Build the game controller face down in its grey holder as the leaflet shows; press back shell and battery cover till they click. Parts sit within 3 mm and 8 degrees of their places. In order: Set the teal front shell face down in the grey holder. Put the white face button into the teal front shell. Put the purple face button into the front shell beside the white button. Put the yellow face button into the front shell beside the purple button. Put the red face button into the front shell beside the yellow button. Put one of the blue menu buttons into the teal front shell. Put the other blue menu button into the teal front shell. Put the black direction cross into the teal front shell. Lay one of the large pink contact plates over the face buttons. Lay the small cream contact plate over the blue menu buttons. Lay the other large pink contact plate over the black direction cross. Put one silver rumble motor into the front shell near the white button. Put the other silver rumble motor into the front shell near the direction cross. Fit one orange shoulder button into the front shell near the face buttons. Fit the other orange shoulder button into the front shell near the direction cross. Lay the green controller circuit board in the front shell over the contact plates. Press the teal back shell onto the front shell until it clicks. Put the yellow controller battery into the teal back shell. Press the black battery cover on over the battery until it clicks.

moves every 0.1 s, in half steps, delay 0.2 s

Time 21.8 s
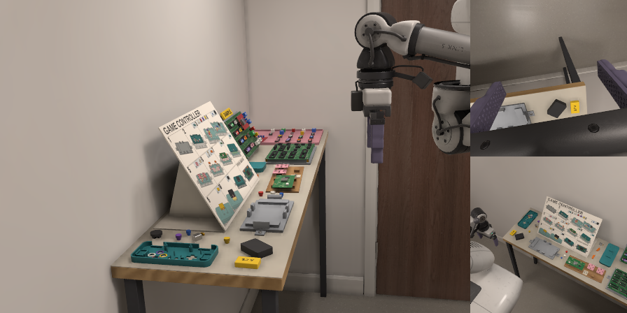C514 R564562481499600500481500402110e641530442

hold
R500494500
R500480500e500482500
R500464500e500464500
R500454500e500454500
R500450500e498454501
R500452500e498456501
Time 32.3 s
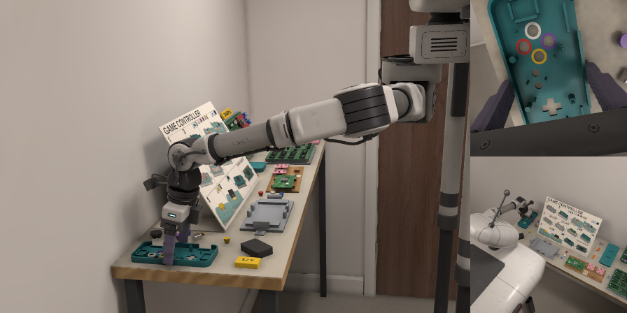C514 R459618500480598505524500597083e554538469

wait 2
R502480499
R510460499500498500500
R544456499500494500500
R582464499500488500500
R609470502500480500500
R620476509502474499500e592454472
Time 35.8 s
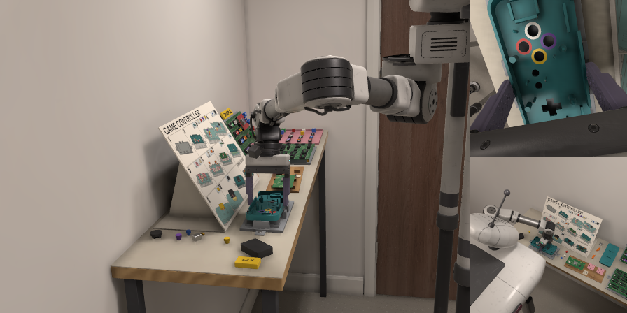C514 R514612553495598480403500524083e541526482

R500510500
hold
hold
hold
R499502498498500501510
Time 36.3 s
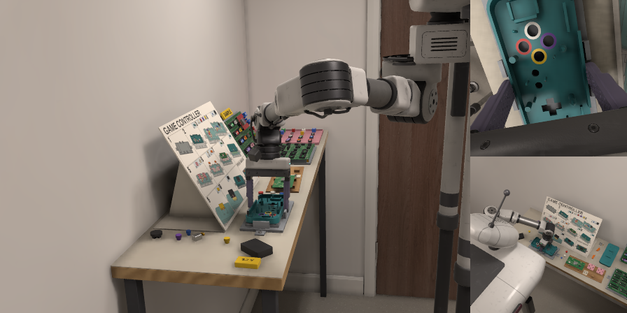C514 R514614553495598481403499524083e541527482

R499502498498500501509
hold
hold
hold
hold
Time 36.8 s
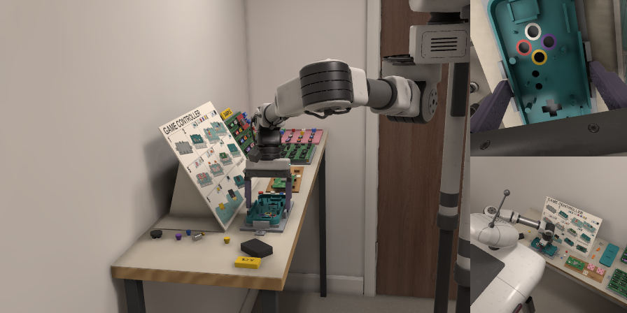C514 R514614553494598480403499524093e541527482

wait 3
R500478500
R501456502500502500500
R503454509502512499500
R505464520502524499460
R505474534504540499460
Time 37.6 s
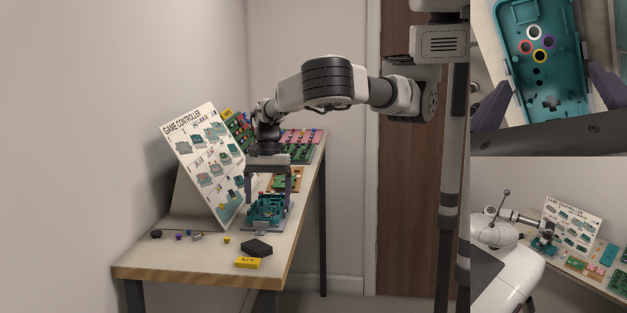C514 R514610553494598480403499524092e541524482

R506482549505552496460
R508490554507560495500
R511494556506562494460
R513496555506564494460
R511498556506564494473
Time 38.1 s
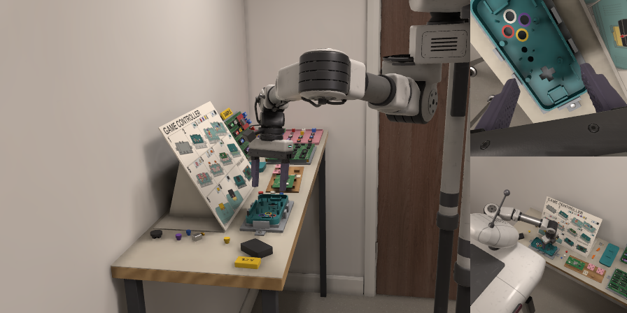C514 R516603563490599487419499559066e540523485

R511502556506564492500
R511504556504564492500e469524528
R513504555504564492500e469522534
R512506553502562493500e469520534
R514508552501562491500
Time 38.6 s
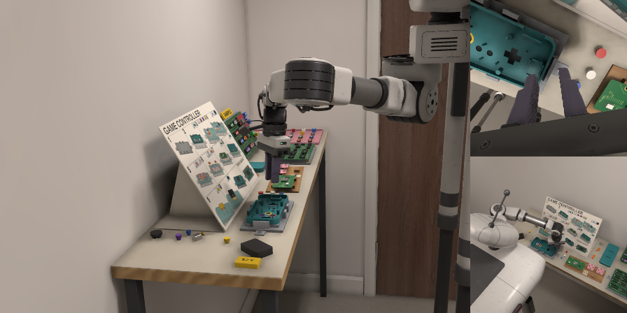C514 R519603578492600497466500594025e533527491

R513510549499558492500
R509514539500548494500
R507516527501534496500
R503510514499518498500
R500504506
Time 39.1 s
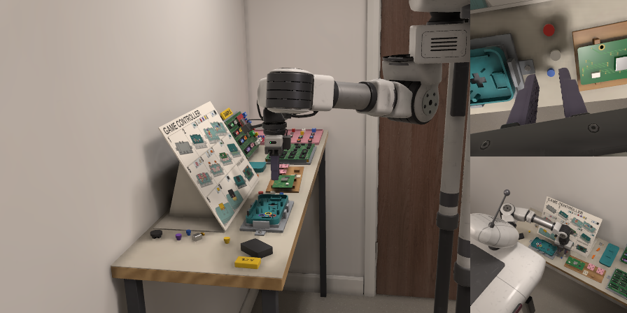C514 R522605591498600500519500598025e525532502

hold
hold
R486516503502500499504
R475532507
R480536505
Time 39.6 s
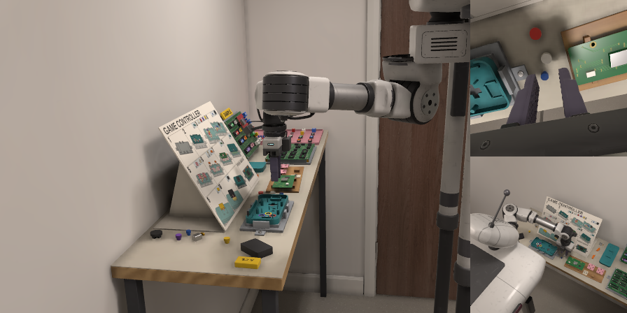C514 R523607593499600500527500596025e523533504

R492530503
R498524501
R500518500
R500514500
R500510500
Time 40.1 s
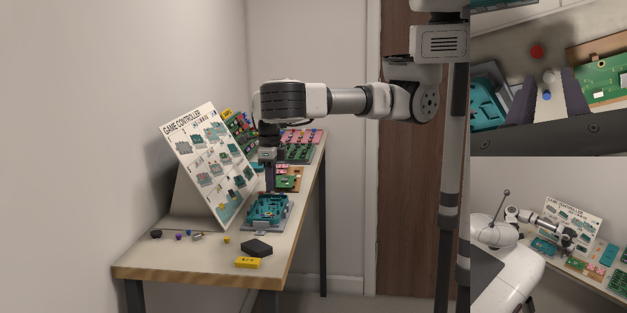C514 R519615594500600500527500596029e522537505

R500506500
hold
hold
R500500500500500500483
hold
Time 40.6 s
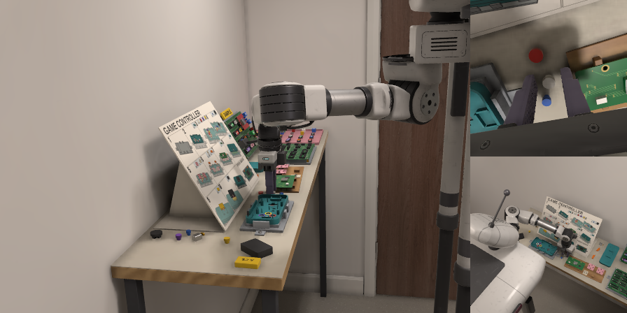C514 R519617594500600501527500596029e522538505

hold
hold
hold
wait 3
R500476500
R501452496500502500500
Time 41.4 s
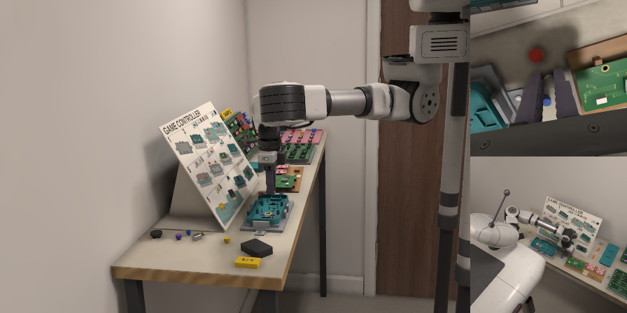C514 R519617594500600501527500596014e522538505

R499444479500514500500
R496450457500528500500
R491460431500544500500
R489472413500558500500
R487482403500566500500e567504413
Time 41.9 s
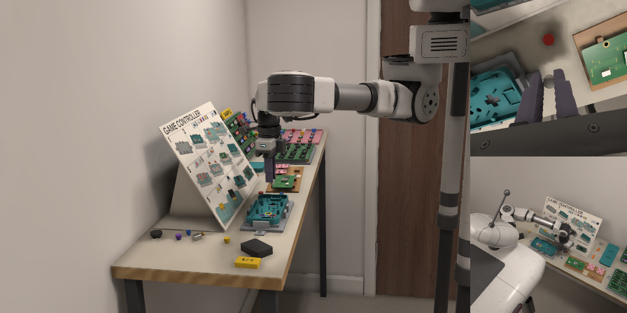C514 R518606587499600501541500591014e525533500

R486490399500568500500
R486496399499568498500
R489502400497568499500
R487508401498568501500
R488512405500564500500
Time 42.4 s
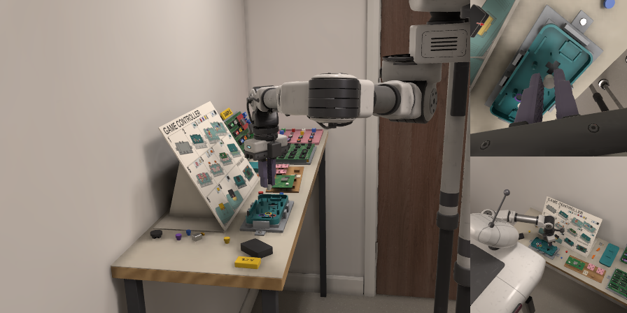C514 R515602561500600501585500552014e543533478

R490518423500552500500
R492522448500538500500
R495518472498520501500
hold
R500502500
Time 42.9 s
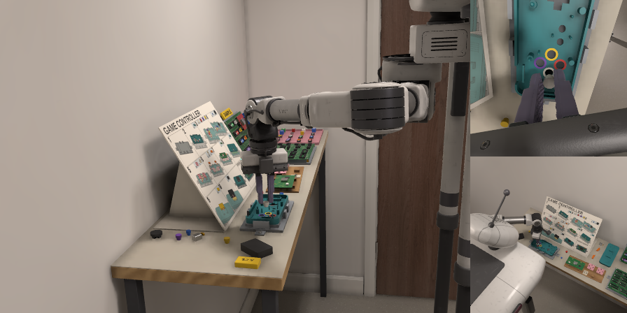C514 R512606541500600501600500508014e560536466

R501500502500500500500
hold
hold
R500506500
R499514498
R499520498
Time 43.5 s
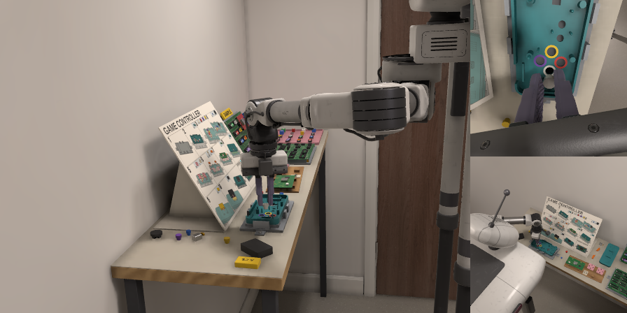C514 R512607541499600500600501507014e561536465

R499520498
R500518500
R500516500
R500514500
R500510500
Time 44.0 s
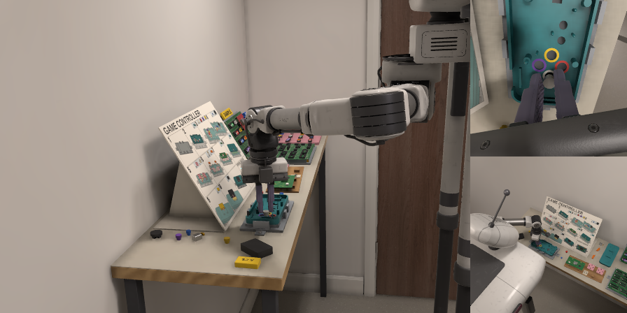C514 R512612540499600500600501507014e561539465

R500508500
hold
R500502500
hold
hold
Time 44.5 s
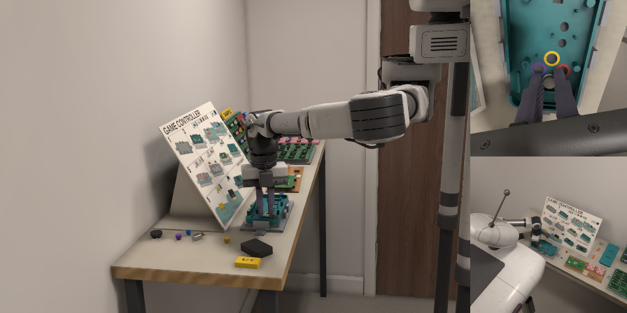C514 R512614540499600500600501507014e560540465

R500500500500500500504
hold
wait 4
R500478500
R499458498500498500500
R497458497497488499500
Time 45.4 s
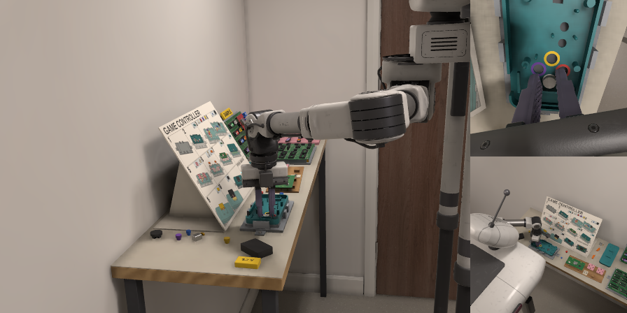C514 R512614540499600500600501507018e560540465

R495472498497474499511
R490482495495458498500e491490505
R490486491492446496500
R490488491492440496500
R493490492492438496500
